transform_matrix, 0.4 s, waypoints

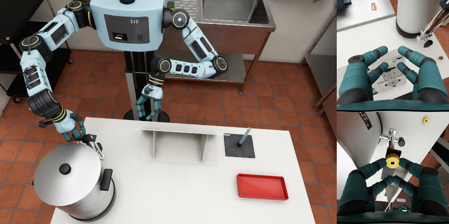R 591 -138 1203, -5 20 -98, -97 -25 0, 18, tips 19 -17 130, 19 17 130, -19 6 126, -19 -5 126. L 485 118 1200, 67 -24 -70, -34 -94 0, 17, tips 19 17 131, 19 -17 131, -19 -17 131, -19 17 131. Base. Camera 1004 223 1984, -57 -1 -82, -6 100 3
right matrix: 0.249 -0.967 -0.053 0.591 -0.946 -0.255 0.202 -0.138 -0.209 -0.001 -0.978 1.203; gripper: 0.018; thumb: 0.019 -0.017 0.130; index: 0.019 0.017 0.130; middle: -0.019 0.006 0.126; ring: -0.019 -0.005 0.126
left matrix: 0.663 -0.339 0.667 0.485 -0.238 -0.941 -0.241 0.118 0.709 0.001 -0.705 1.200; gripper: 0.017; thumb: 0.019 0.017 0.131; index: 0.019 -0.017 0.131; middle: -0.019 -0.017 0.131; ring: -0.019 0.017 0.131
base: 0.000 0.000 0.000

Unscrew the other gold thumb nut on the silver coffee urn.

right matrix: -0.165 -0.986 0.033 0.599 -0.964 0.168 0.206 -0.139 -0.208 0.002 -0.978 1.213; gripper: 0.031; thumb: 0.019 -0.025 0.130; index: 0.019 0.024 0.130; middle: -0.019 0.017 0.128; ring: -0.019 -0.017 0.128
left matrix: 0.664 -0.339 0.667 0.485 -0.239 -0.941 -0.241 0.118 0.709 0.001 -0.705 1.200; gripper: 0.018
